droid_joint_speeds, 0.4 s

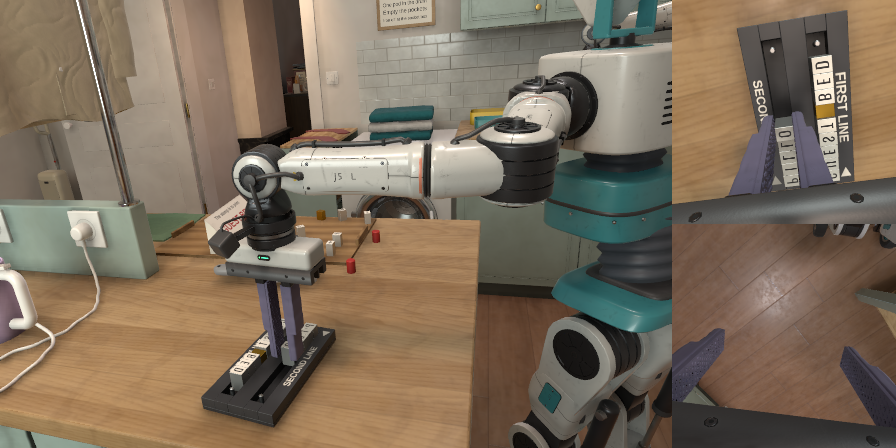R joints -18 122 24 116 -61 80 -145, 374 -343 174, 0 0 -100, 0 100 0, 128. L joints 95 131 -92 80 86 -91 -101, 38 733 46, 0 0 -100, 77 64 0, 19. Torso joints 392. Base. Camera -518 904 433, 85 -41 -34, -46 -89 -8

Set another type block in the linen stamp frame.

[0.00, 0.00, 0.00, 0.00, 0.00, 0.00, 0.00, 0.00, 0.02, 0.00, -0.06, 0.01, -0.01, 0.05, 0.01, 1.00, 0.000, 0.000, 0.000, 0.000]
